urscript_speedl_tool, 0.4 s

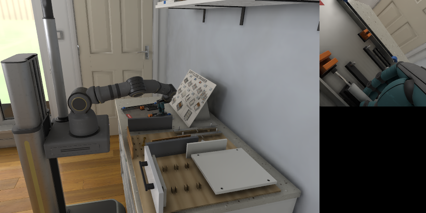R 25 600 1389, 4 100 3, -39 -1 92, 7, tips 12 28 104, 20 47 105, 6 48 105. Base. Camera 627, 1 37 93, 100 -2 0

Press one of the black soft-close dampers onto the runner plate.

speedl(in_tool([-0.003, -0.004, 0.006, -0.08, 0.02, 0.00]), a=5)
rq_move(255)
set_thumb([0.000, 0.000, 0.000])
set_index([0.000, 0.000, 0.000])
set_middle([0.000, 0.000, 0.000])
set_base([0.000, 0.000, 0.000])
